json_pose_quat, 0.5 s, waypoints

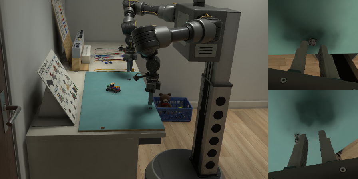R 389 -277 69, 0 0 -100, -53 -85 -1, 21. L 329 224 54, 0 0 -100, -25 -97 0, 21. Base. Camera 610 1610 668, -13 -92 -36, -99 12 4
{"right": {"position": [0.389, -0.277, 0.069], "rotation": [0.002, -0.962, 0.273, -0.002], "gripper": 0.021}, "left": {"position": [0.329, 0.224, 0.054], "rotation": [0.002, 0.992, -0.126, 0.000], "gripper": 0.021}, "base": [0.000, 0.000, 0.000]}

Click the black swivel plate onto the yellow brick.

{"left": {"position": [0.329, 0.226, 0.023], "rotation": [0.001, 0.993, -0.122, 0.000]}}
